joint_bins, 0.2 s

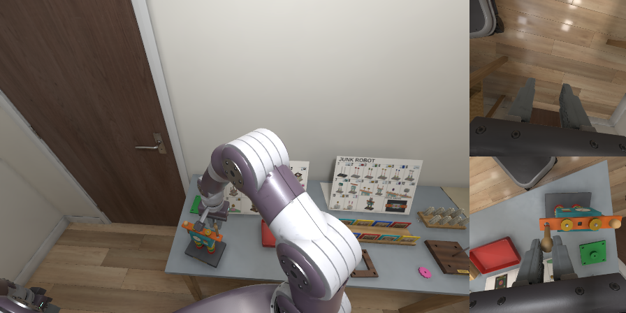R joints -21 15 35 100 0 30 50, 386 -65 1067, -1 0 -100, 50 87 0, 18. L joints 52 62 24 66 0 28 -71, 338 549 880, -1 -1 -100, 32 95 -1, 38. Torso joints 858. Base. Head -17 43. Camera 22 -22 1739, 70 -22 -68, -29 -96 0

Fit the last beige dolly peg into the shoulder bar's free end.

128 130 129 127 128 126 128 26 128 128 128 128 128 128 128 103 128 128 128 128 128 128
